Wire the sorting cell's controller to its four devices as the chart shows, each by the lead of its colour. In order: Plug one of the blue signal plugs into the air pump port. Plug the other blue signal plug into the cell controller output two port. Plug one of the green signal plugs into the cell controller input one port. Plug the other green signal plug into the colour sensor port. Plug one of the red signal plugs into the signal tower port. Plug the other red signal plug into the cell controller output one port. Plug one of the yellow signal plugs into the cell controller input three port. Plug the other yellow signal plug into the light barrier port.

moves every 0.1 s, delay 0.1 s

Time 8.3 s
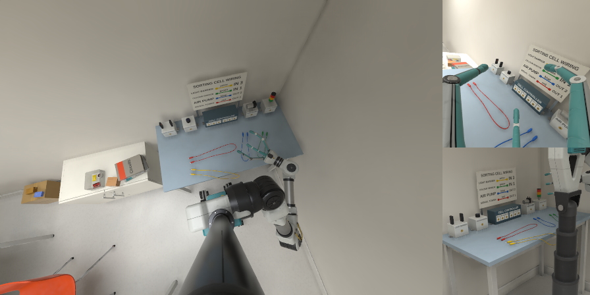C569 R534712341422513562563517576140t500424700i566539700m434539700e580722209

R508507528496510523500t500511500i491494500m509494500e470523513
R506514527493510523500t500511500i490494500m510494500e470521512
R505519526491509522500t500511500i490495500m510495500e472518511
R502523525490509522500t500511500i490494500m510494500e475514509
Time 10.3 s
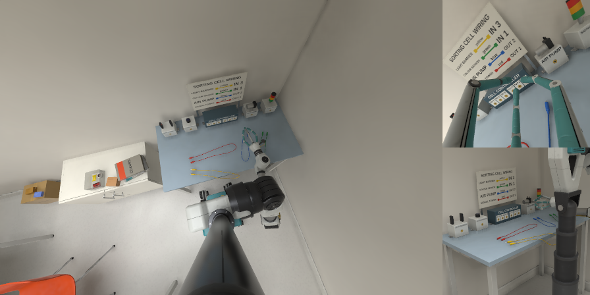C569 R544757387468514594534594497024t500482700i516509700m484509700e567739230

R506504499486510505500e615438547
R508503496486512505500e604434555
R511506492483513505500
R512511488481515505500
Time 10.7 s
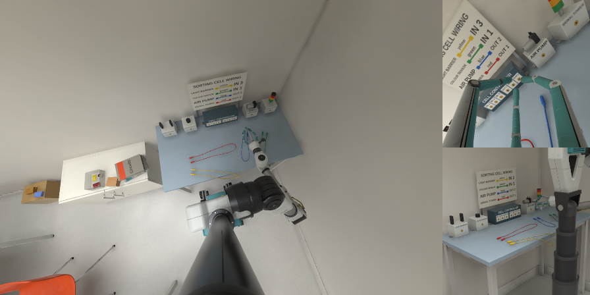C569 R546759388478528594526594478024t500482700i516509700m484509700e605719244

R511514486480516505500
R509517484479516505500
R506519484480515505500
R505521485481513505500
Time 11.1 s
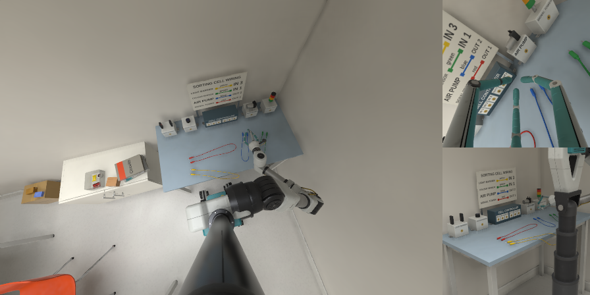C569 R550765383490545589514589456024t500482700i516509700m484509700e614711254

R504520486483512504500
R503518488486510504500
R501514491489508503500
R501511493491506502500
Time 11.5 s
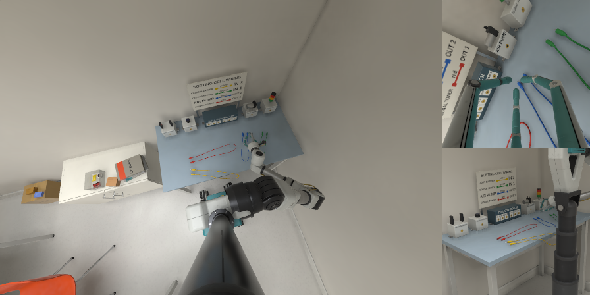C569 R552772379498559580504580441024t500482700i516509700m484509700e614710257

R500506495
hold
hold
hold
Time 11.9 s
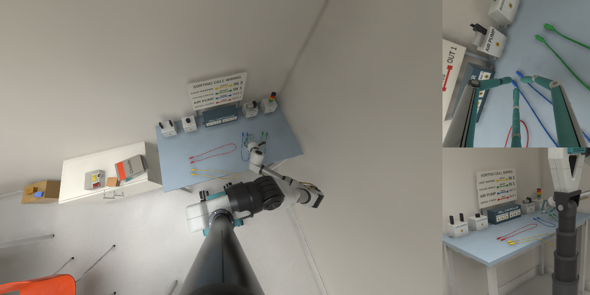C569 R553775377500564577500577436024t500482700i516509700m484509700e614711259

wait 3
R498499499
R498498499
hold
hold
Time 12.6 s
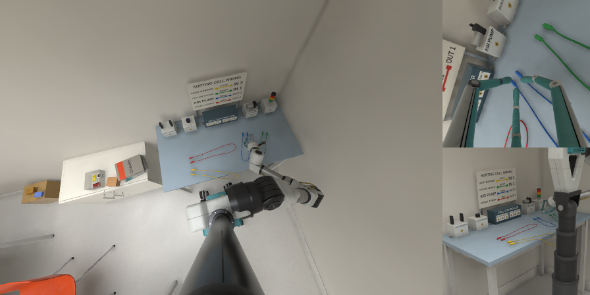C569 R553775377500564576500576436024t500482700i516509700m484509700e614711259

hold
R499503504t500503500i497498500m503498500
R499508510t500505498i493496498m507496498
R499516518t500517494i479488491m521488491
R499522524t500504499i495498498m505498498
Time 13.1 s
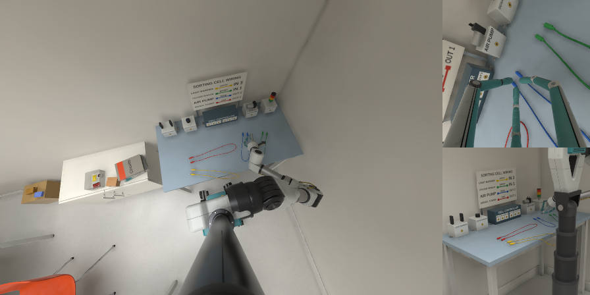C569 R552776379500564577500577436013t500486698i511506699m489506699e614711260

R499527526t500511497i487493495m513493495
R499528526t500494503i507505504m493505504
R499527521
R499523516
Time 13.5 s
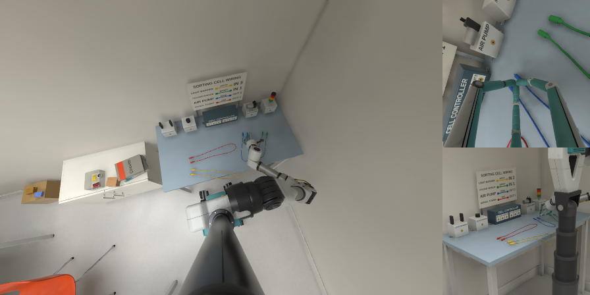C569 R553784387500564577500577436004t500491698i507504698m493504698e609716264

R499518510e490510503
R499513505t500499500e493507500
Re497503499
hold
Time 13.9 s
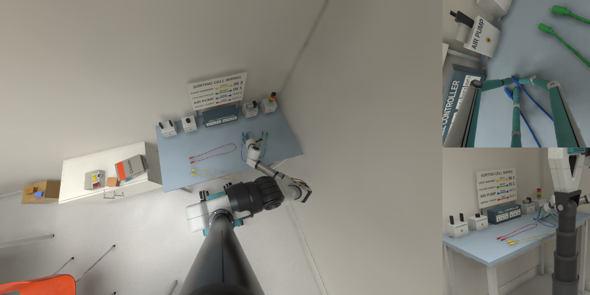C569 R553790390500564577500577436014t500486699i512507700m488507700e605721265

hold
Rm499501500
hold
Ri501502500
R500499500500499500500
R500499499m499502500
R501498498500498500500
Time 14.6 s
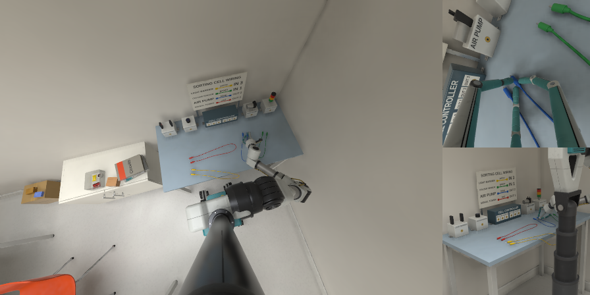C569 R553791390500564577500577436014t500486699i512506699m488506699e605721266

R501501497i501502501m499502501
R501503497m499502501
R500504497i501502501
Ri501503501m499503501
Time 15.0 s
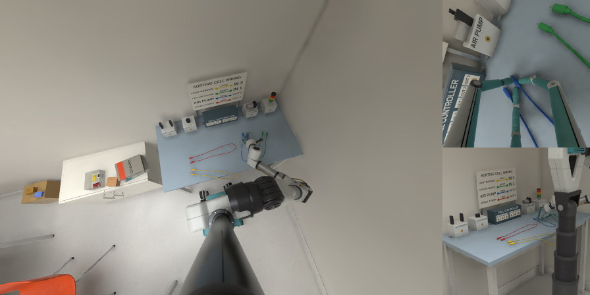C569 R553791390499564577501577436014t500486699i512505699m488505699e606720265

Ri501504501m499504501
Ri502506501m499505501
Rm499506501
Ri502507501m499507501
hold
R499500499500501500500i502508502m500508502
R499499500500502500500
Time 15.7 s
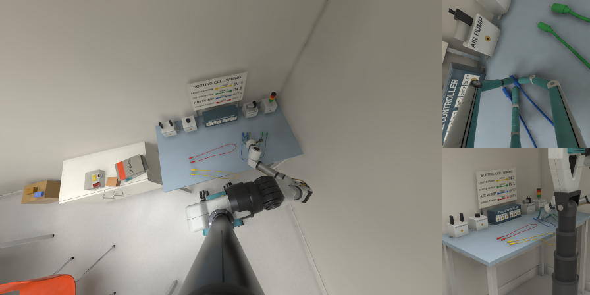C569 R553791390499564577501577436014t500486699i512505699m488505699e606720265

R499501500i502508502m500508502
R499504501m499508501
Ri502507502
hold
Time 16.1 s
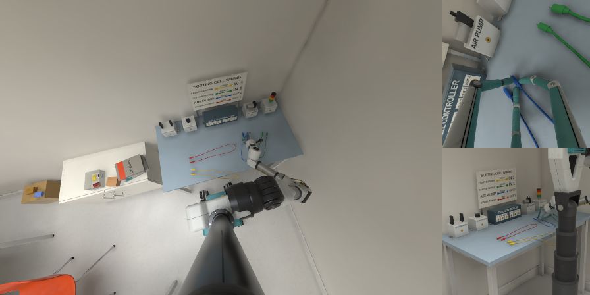C569 R553791391500564577500577436015t500486699i512507699m488507699e606721266

hold
Ri488494497m512493497
Ri480489492m519489493
Ri483491492m516491493
Ri486499495m513498495
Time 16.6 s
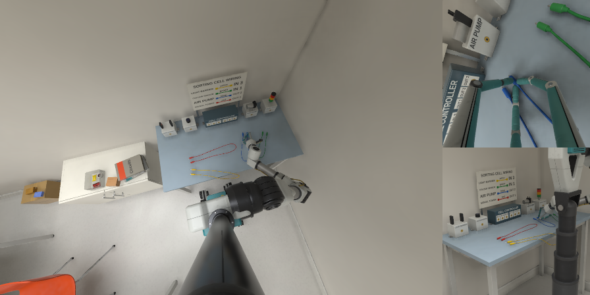C569 R553792390500564577500577436007t500485699i507500698m492500698e605721265

Ri487501496m513501496
Rt500500501i488502497
hold
hold
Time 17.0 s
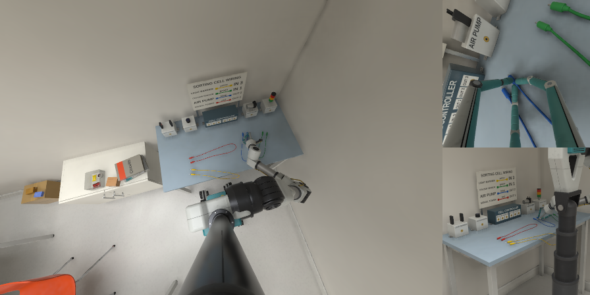C569 R553792390500564577500577436007t500485700i507500698m492501698e605721265

hold
R499492499
R500483500e507494501
R503469504502499500500
R508459510504497500500
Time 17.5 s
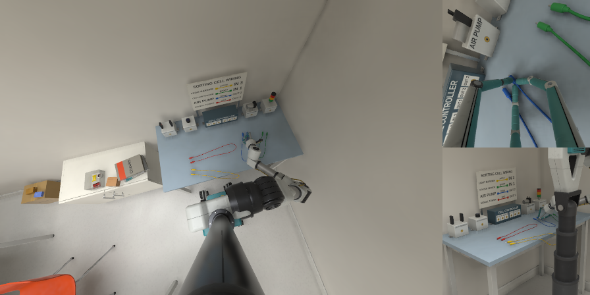C569 R553791390500564577500577436007t500485700i508502698m493502698e606720265

R519458522507494500500
R529463536509490500500
R536477548508487501500
R538490556504486501500
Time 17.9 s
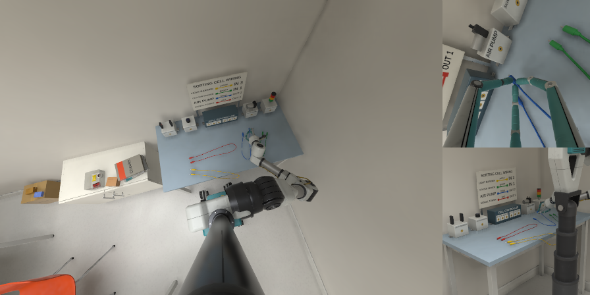C569 R557779396496560580503580440007t500485700i508502698m493502698e612713267

R532501558500486500500
R523508556497488499500
R514511549496491499500
R506512540496495499500
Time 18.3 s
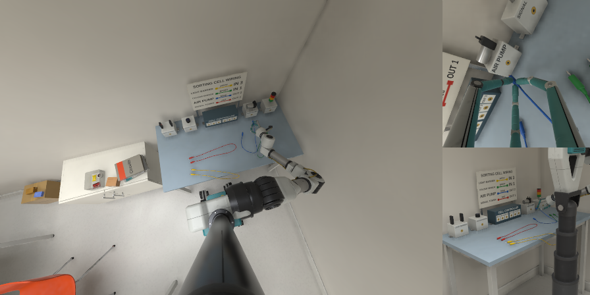C569 R566778413484558580511582443007t500485700i508502698m493502698e616705279

R501510529
R498507519
R498504510
R498501504
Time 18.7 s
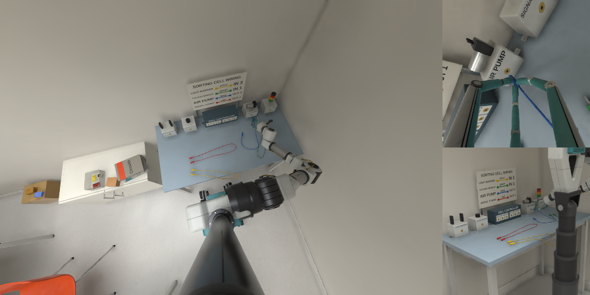C569 R568782423481561577514580441007t500485700i507502698m493502698e614703289

hold
hold
hold
hold
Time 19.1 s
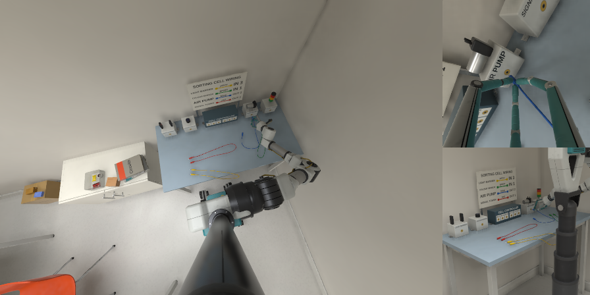C569 R568782425481561577514579441007t500485700i507502698m493502698e613703291

hold
R499498498
hold
R500498498
R500498498
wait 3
R499498502
R499499504
R498499507
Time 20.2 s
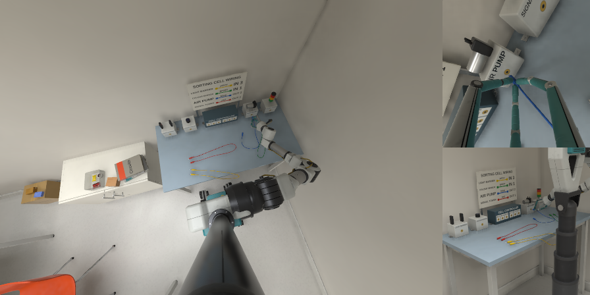C569 R568782425481561577514579441007t500485700i507502698m493502698e613703291

R498499507499501499500
R497497509
R496496510
R496496510500500500500
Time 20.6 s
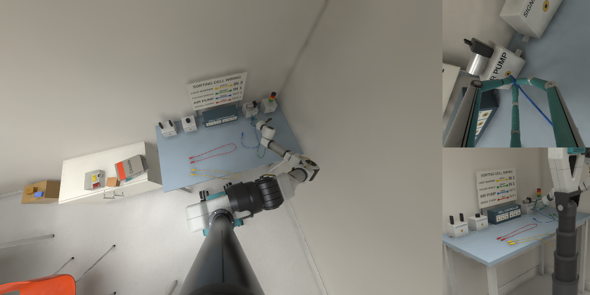C569 R567783427482561577515579440007t500485700i507502698m493502698e612703293

R496496509
R496494508
R496494507
hold
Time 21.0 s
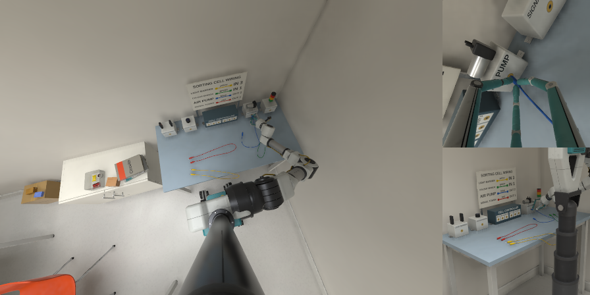C569 R567782430482562577514579440009t500485700i508505698m493505698e611703296

hold
hold
hold
R498498504
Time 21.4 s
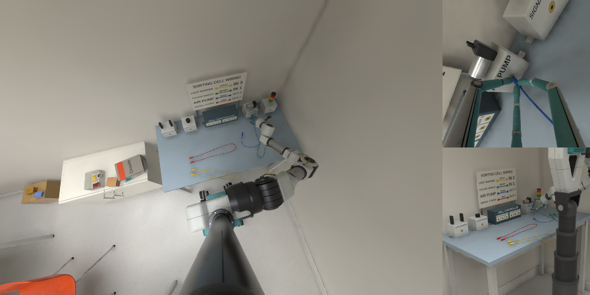C569 R566781431482562576515579440010t500485700i508506698m493506698e611702297

R497498505
R497497506
R496496508
R496495509
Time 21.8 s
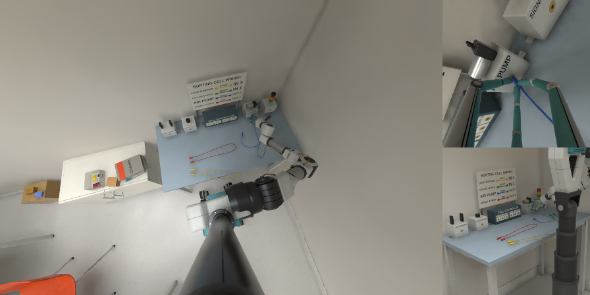C569 R566782431482562576515578440011t500485700i507507698m493507698e611702298

R495494510
Ri488492495m513492495
hold
R499499502i487491495
